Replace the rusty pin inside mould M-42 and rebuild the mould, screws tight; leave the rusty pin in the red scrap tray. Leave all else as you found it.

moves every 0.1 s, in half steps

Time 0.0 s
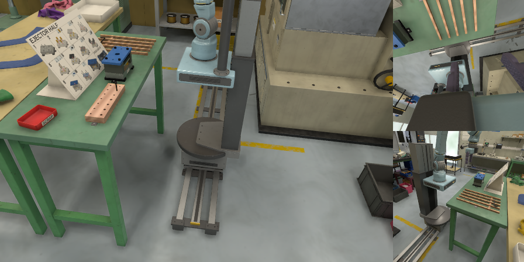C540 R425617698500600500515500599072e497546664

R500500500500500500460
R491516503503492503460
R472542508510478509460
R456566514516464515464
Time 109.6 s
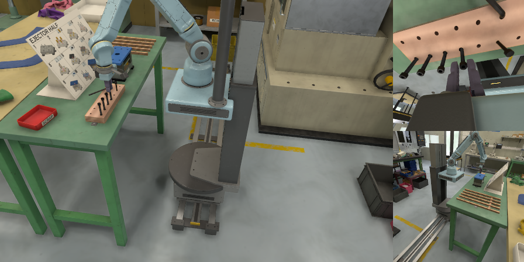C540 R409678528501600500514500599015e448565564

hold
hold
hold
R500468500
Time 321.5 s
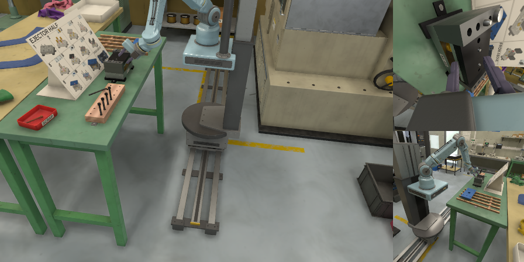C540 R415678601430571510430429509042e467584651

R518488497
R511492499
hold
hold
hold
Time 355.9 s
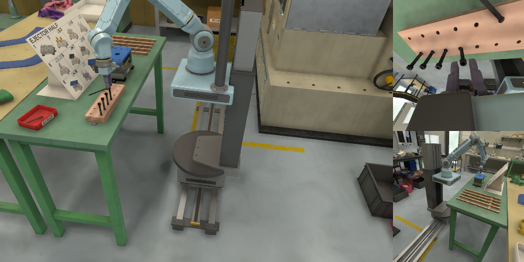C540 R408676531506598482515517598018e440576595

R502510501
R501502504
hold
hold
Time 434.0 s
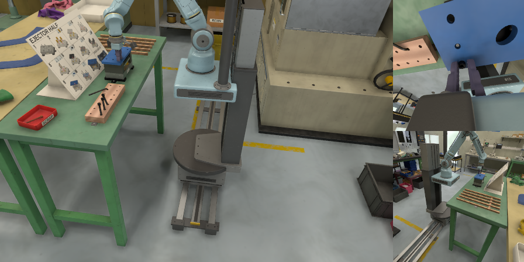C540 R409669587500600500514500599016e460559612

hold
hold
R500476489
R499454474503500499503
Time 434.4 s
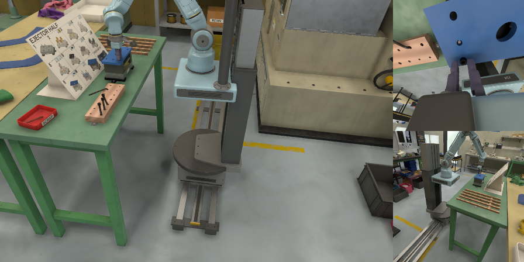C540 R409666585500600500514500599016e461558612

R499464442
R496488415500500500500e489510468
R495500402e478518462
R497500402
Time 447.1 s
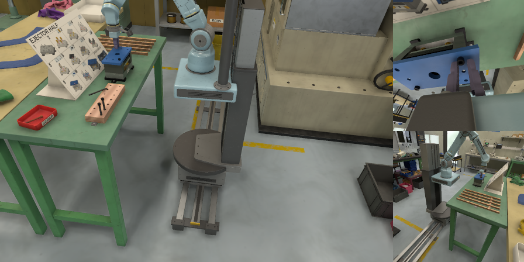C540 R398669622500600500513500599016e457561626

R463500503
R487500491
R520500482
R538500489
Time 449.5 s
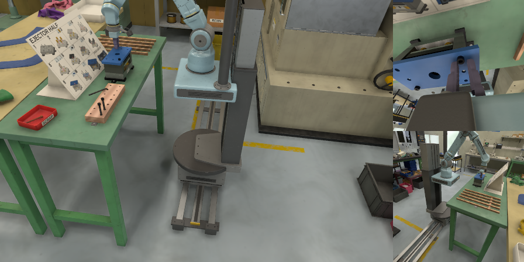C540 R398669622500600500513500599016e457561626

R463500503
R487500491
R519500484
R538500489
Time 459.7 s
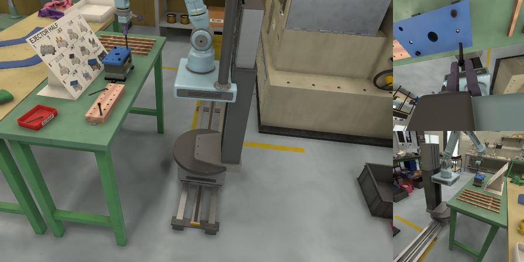C540 R413649620499600499514501599012e480549619

R500512500
R500512500
R500510500
R500510500
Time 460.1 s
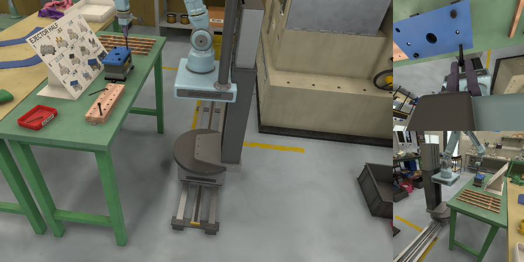C540 R413651620499600499514501599012e479550619

R500512500
R500512500
R500510500
R500508500
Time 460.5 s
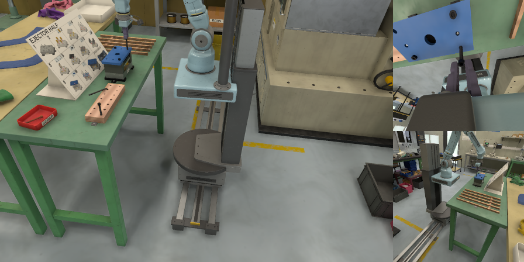C540 R413654620499600499514501599012e477550619

hold
hold
hold
R500518500
R500538500503500499500
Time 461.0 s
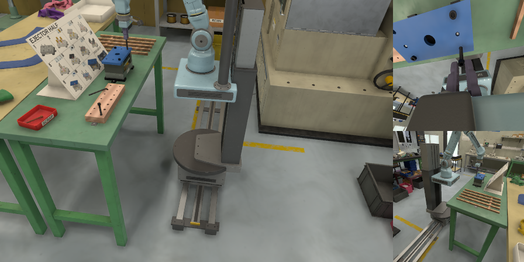C540 R413656620499600499514501599012e476551620

R498546499
R500544500
R501536498
R499526497
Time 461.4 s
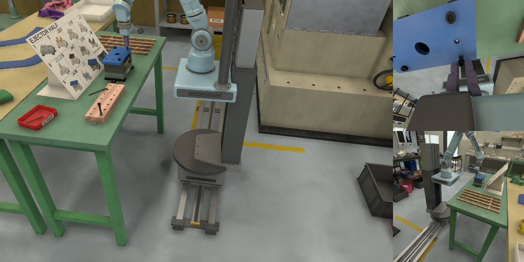C540 R413665620500600500514500599012e469554620

R499514497
R501508498500500500510
R500504496500500500505
hold
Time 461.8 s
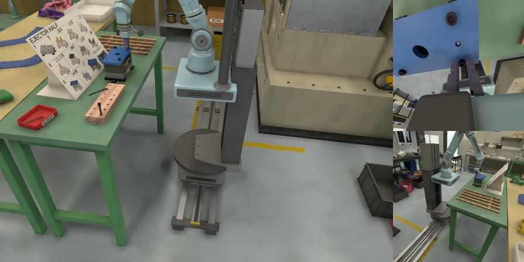C540 R413667619500600500514500599017e468555619

hold
hold
hold
R499502502
hold
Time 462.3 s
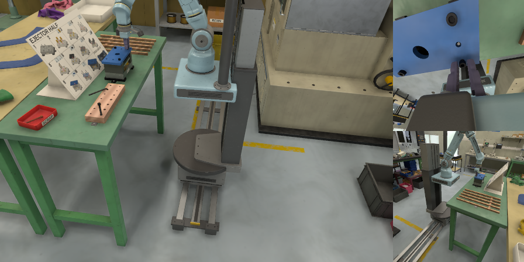C540 R413668620500600500514500599016e467555619

R500502500
hold
hold
R496504500
R489508500
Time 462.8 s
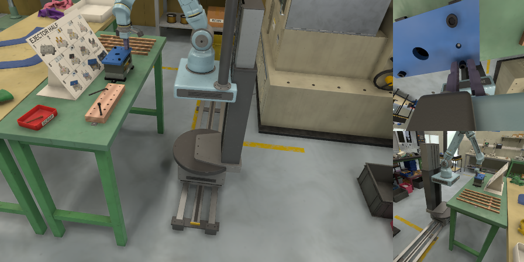C540 R413668620500600500514500599016e467555619

R486506497
R490504492
R515502489
R538502491
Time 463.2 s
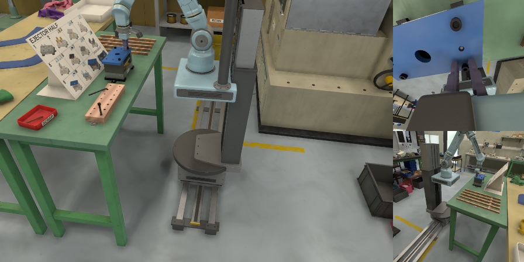C540 R413669619500600501514499599017e466556619

R538500502498502499500
R514500514
R480500518
R460500510
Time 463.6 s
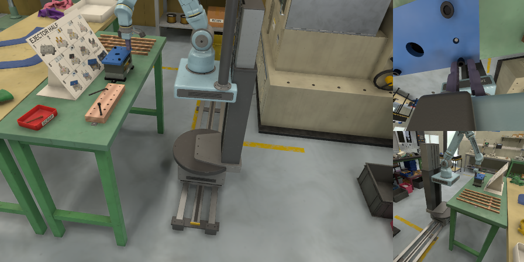C540 R414669620500600500514500599016e467555620

R461500502
R487500489
R521500484
R538500491
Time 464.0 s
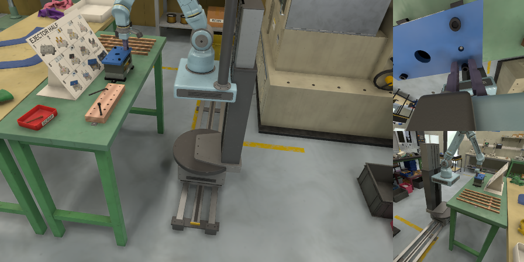C540 R413669619500600500514500599017e466556619

R536500501
R514498514
R482500519
R459500512
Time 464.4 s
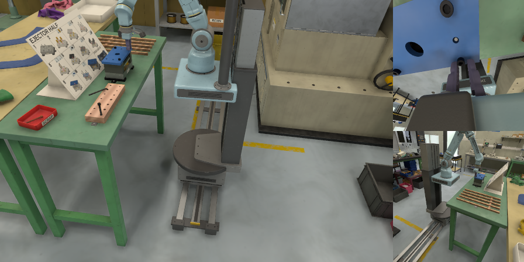C540 R414669620500600499514500599016e467555620

R461500502
R485500490
R519500484
R538500489
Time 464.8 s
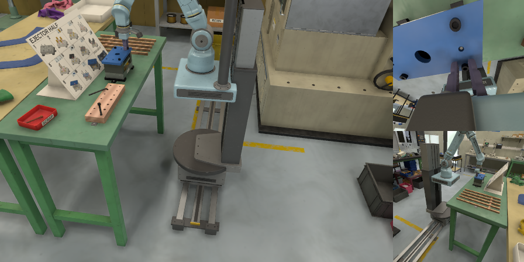C540 R413669619500600500514500599017e466556619

R538500502
R514500514
R480500518
R459500512
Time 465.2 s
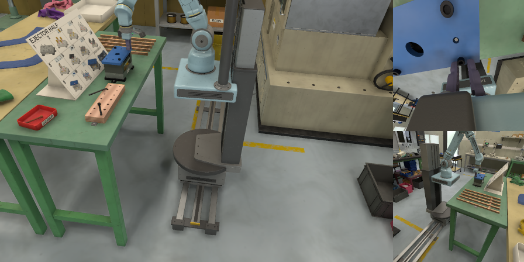C540 R414669620500600499514500599016e467555620

R461500502
R487500491
R519498484
R538500489
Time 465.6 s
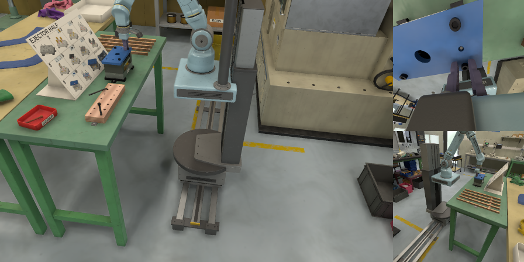C540 R413669619500600500514500599017e466556619

R536500501
R514498514
R480500518
R459500512
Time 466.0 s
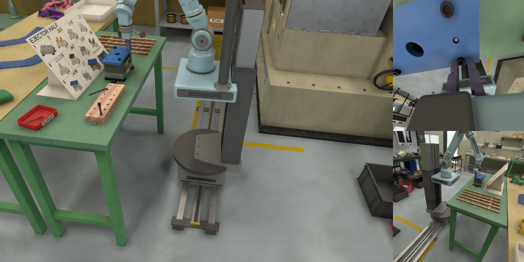C540 R414669620500600499514501599016e467555620

R461500502
R487500491
R520500482
R538500489
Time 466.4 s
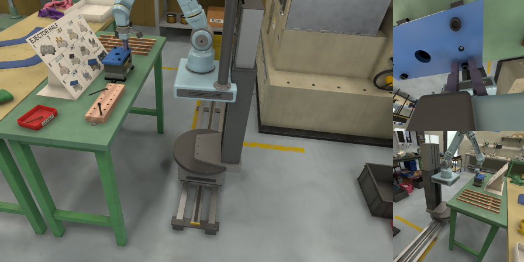C540 R413669619500600500514500599017e466556619

R535500503
R514500514
R482500519
R461500513
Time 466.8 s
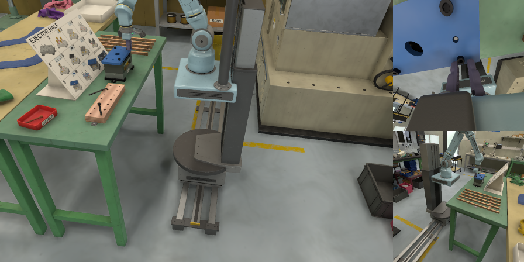C540 R415669619501600499514501599016e467555620

R458500503
R478500491
R517500485
R538500489
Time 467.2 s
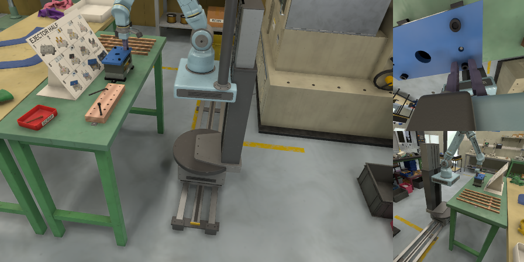C540 R413669619500600500514500599017e466556619

R538500502
R514500514
R483500517
R461500513
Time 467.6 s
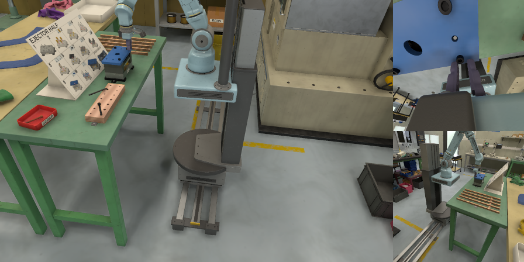C540 R416669620502600499515500599016e467555620

R454500502
R455500494
R469502497
R517502500
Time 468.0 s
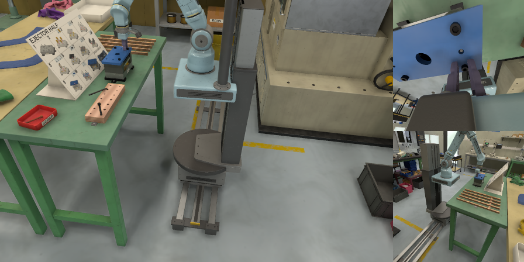C540 R412669619501600500515500599016e465556619

R520498503
R506500502
hold
hold
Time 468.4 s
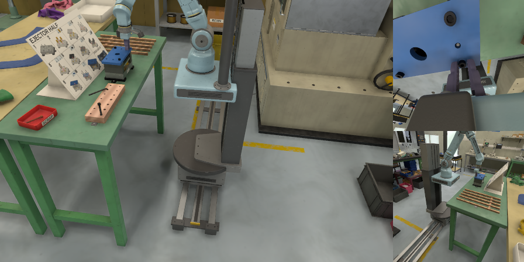C540 R414669619500600500515500599016e466555619

R499476485
R497456464500500500503
R496466432
R493490407
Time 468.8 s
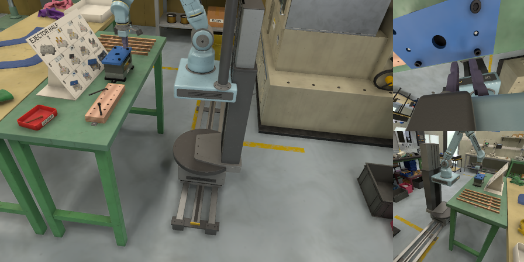C540 R413663609500600500515500599019e470553616

R491500396
R493500395
R491500394
R491500394
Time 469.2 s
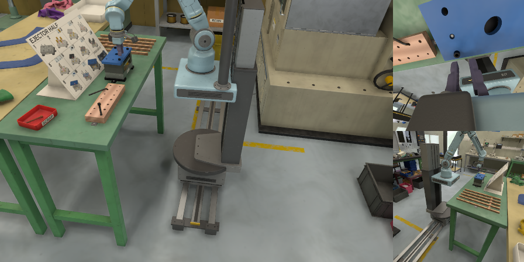C540 R411663586500600500515500599019e468555606

R492500392
R493500395
R493500396
R493500395
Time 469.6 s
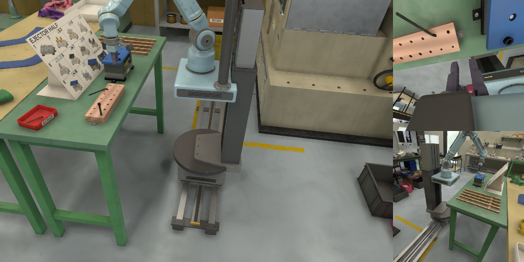C540 R409663563500600500515500599019e464559596

R493500395
R491500394
R491500394
R491500394
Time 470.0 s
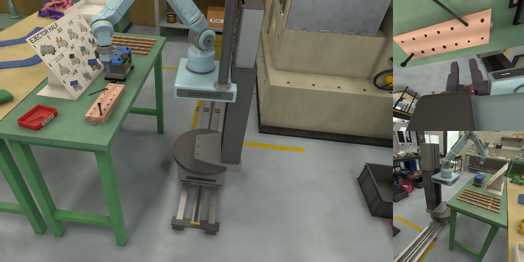C540 R408663539500600500515500599019e461565584

R493500395
R493500396e482542446
R493500395e481546443
R491500394
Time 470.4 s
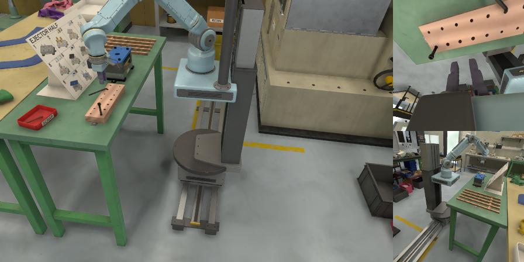C540 R406663516500600500514499599019e457574571

R493504396
R492514405
R495532434
R498544467
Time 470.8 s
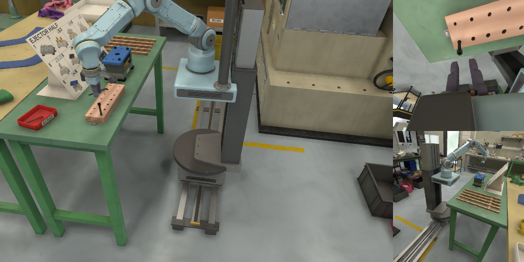C540 R405668498500600501515499599019e454587558

R498530489
R499512497500498500500
hold
hold
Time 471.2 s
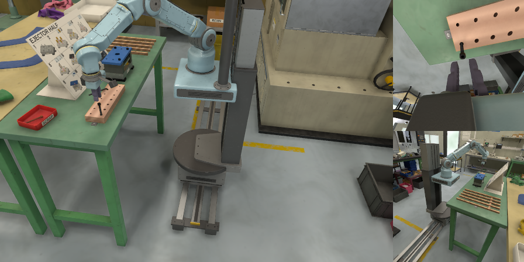C540 R405670498500600501514499599019e453589556

R504510501500500504500
R506522500502500507500
R504524500
R500522500
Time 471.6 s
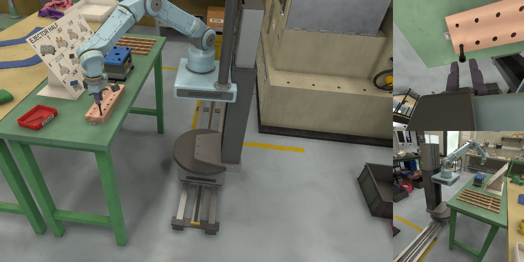C540 R406675498497600501514499599019e454589555

R499518502
R499516502
R500510504
R500502504
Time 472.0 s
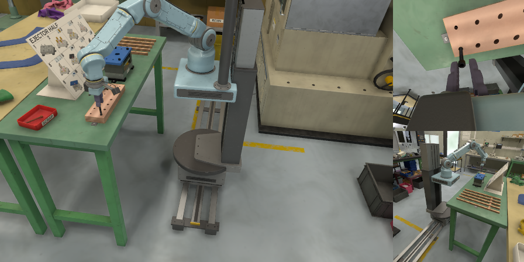C540 R406677498497600501514499599019e454591555

hold
hold
R500502500499500502488
hold
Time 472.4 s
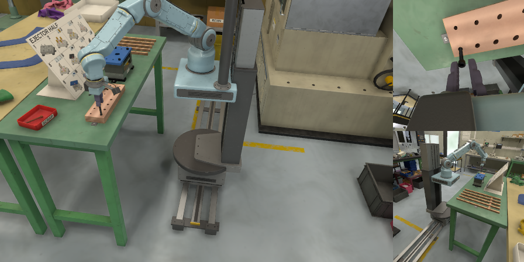C540 R406677498496600501514500599013e454590555

R499500502500500500500
hold
hold
hold
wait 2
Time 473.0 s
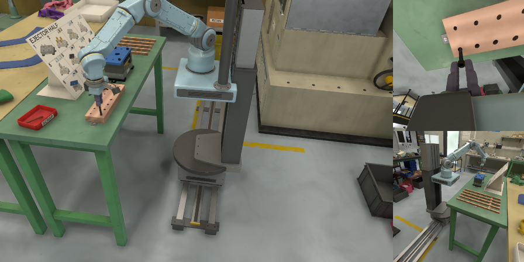C540 R405677499497600501514499599012e454590555

R500476500499500497500
R498452499500500496500
R498436499500500496500
R498428499
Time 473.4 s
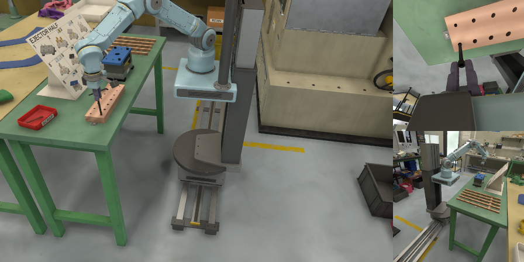C540 R405671499499600501514499599012e454587557

R498414499
R499406502
R498408521
R494420545
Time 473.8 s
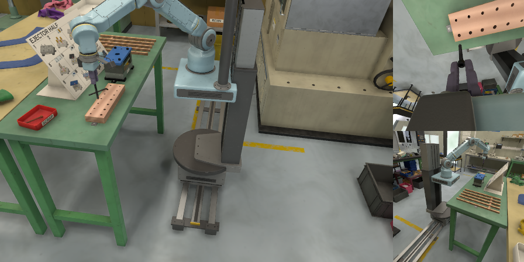C540 R405649500499600501514500599012e458581561

R489452573
R486482591501500498500
R485496599
R485500601
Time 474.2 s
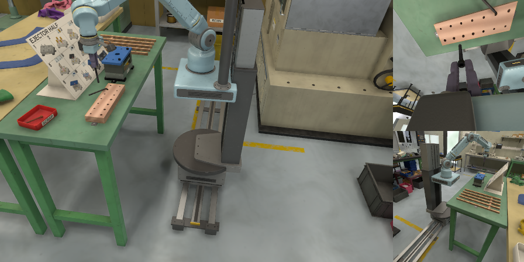C540 R402643519500600500514500599012e460570573

R485500599
R483500601
R484500603
R485500599
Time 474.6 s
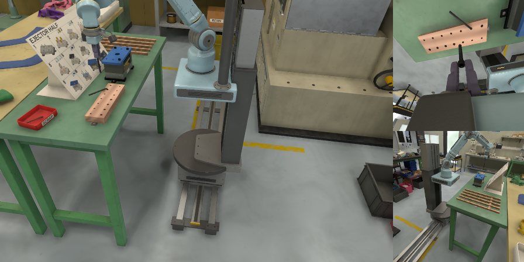C540 R399643541500600500514500599012e462563585

R485500601
R483500601
R485500601
R485500601500502500500
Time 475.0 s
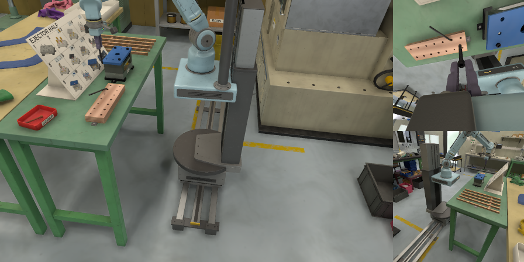C540 R395643563500600500514500599012e463559596

R485500601
R484502597
R488510575
R493516551
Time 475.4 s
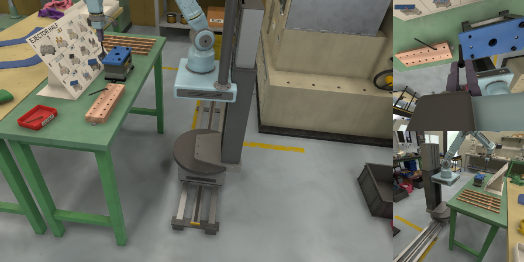C540 R392644583500600500515500599012e463558604

R496512526
hold
hold
hold
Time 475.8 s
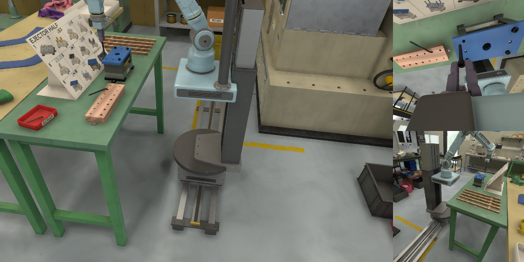C540 R392645587500600500515500599012e463558605

hold
hold
R501504503
R500508504
R502510507
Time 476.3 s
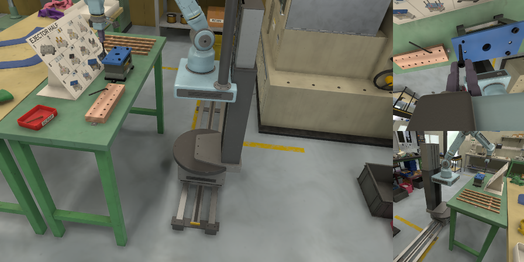C540 R392646587500600500515500599012e463558605

R502508507
R502508507
R501508509502498501500
R501508509
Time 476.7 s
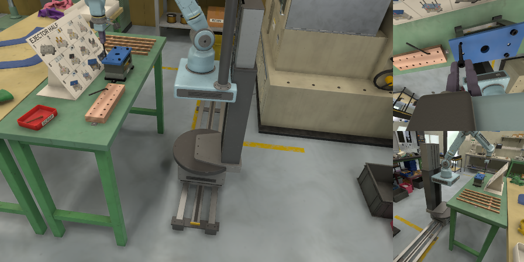C540 R392648589500600501514499599012e462558606

R500510504
R500512500
R500510500
R500510500
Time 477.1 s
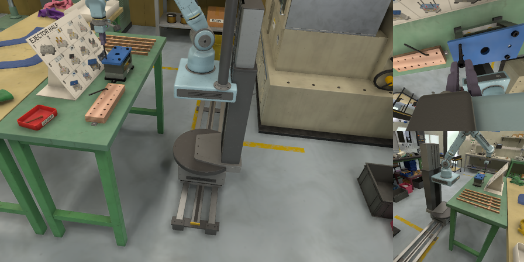C540 R392650589499600501514499599012e462558606

R500512500
R500512500
R500510500
R500512500
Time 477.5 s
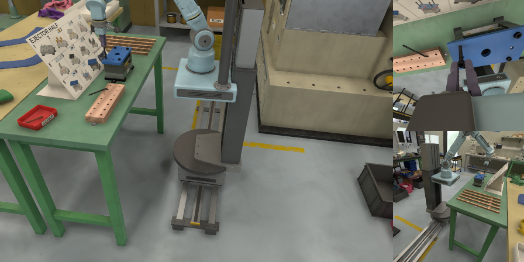C540 R392653589500600501514499599012e461559606

R500512500
hold
hold
hold
R500518500498500499500
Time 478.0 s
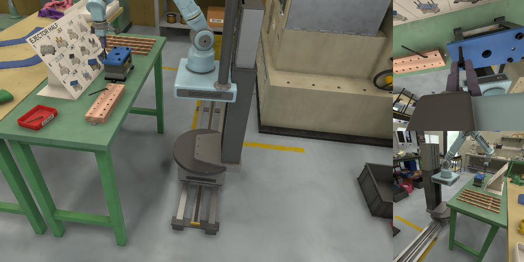C540 R392654590500600501514499599012e460559605

R500536500
R500546500
R501544498
R499536497
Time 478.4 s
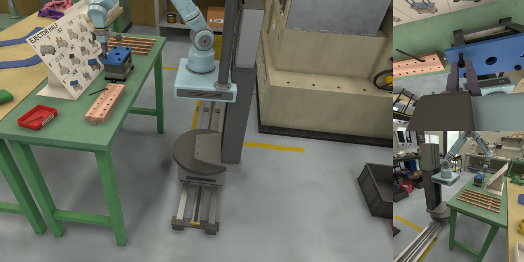C540 R392663589500600500514500599012e456562605

R499526497
R497516497
R497508497497500501510
R497502497497500501504
